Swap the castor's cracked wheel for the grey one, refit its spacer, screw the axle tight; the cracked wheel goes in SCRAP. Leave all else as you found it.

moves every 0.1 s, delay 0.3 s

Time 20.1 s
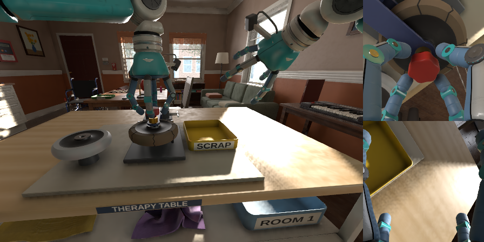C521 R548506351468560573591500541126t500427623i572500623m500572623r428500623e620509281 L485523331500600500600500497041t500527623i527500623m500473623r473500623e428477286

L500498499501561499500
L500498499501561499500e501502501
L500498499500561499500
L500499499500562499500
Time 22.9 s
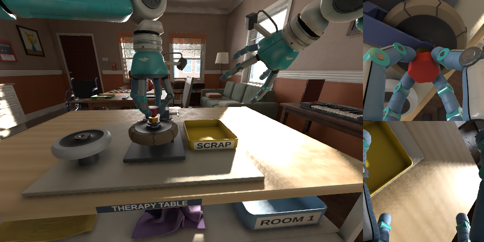C521 R548505351468560573591500541126t500427623i572500623m500572623r428500623e620509282 L485522331500600500600500490028t500521623i520500622m500480623r479500623e428476287

L500498499499441501500
L501498499499440501500
L501498499500440501500
L500498499500441501500
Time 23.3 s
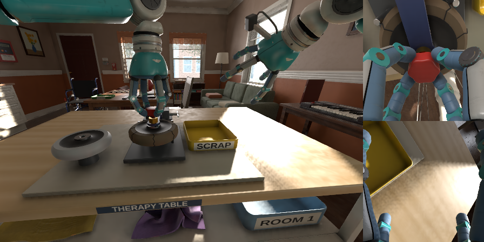C521 R545509353469560573592500539126t500427623i572500623m500572623r428500623e617512282 L482526334500600500572500569028t500521623i520500622m500479623r479500623e424481290

L500498500500441501500t500484493i480499490m500522489r522499489
L500498500499440501500t500487494i483499492m500519491r519499491e502505500
L500498500499440501500t500486493i482499491m500520489r520499490
L500498500500440501500t500484493i480499490m500523488r522499489
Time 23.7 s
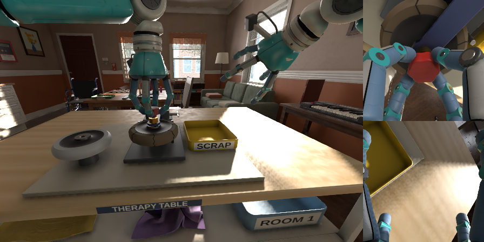C521 R548506351468560573591500541126t500427623i572500623m500572623r428500623e620509281 L485523331500600500492500600028t500520623i520500622m500479623r479500623e428478286

L500498500500440501500t500482491i477499488m500525486r525499487
L500498500500440501500i476499487m500526485r526499486
L500498500499441501500i476499487r526499486
L500498500500445501500i476499487r525499486
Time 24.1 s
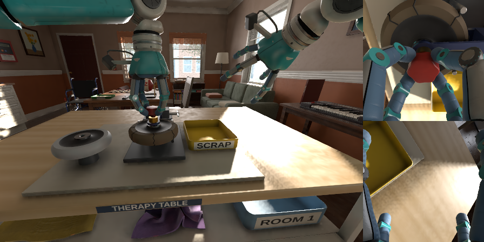C521 R545509353469560573592500539126t500427623i572500623m500572623r428500623e616512282 L482526334500600500420500559027t500520623i520500622m500479623r479500623e425483290

L500498500500464500500
hold
hold
L500498500500500500500
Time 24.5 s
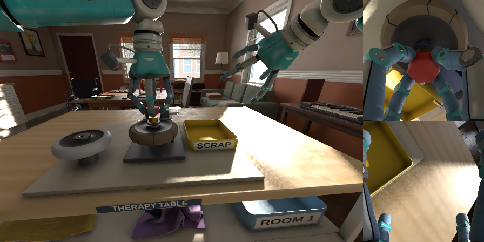C521 R545509353469560573592500539126t500427623i572500623m500572623r428500623e616512282 L482526334500600500402500478027t500520623i520500622m500480623r480500623e425484290

Lt500486493i482499491m500520490r520499490
L500498500500504500500t500495498i493500497m500507497r507500497
L500498499500511500500t500501500i501500500m500499500r499500500
L500498499500531499500t500502500i502500500m500498500r498500500
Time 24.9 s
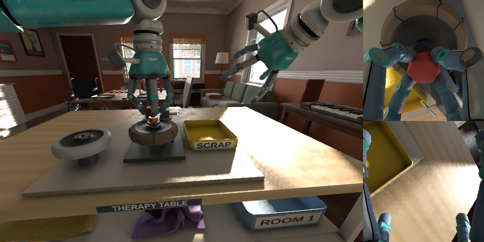C521 R545509353469560573592500539126t500427623i572500623m500572623r428500623e616512282 L482526334500600500406500467027t500520623i520500622m500480623r480500623e425484290

L500498499500550499500t500503500i503500500m500497500r497500500e501502500
L500499499501559499500t500504500i504500500m500496500r496500500
L500499499501561499500t500504500i505500500m500495500r496500500
L500499499500560499500i503500500m500496500
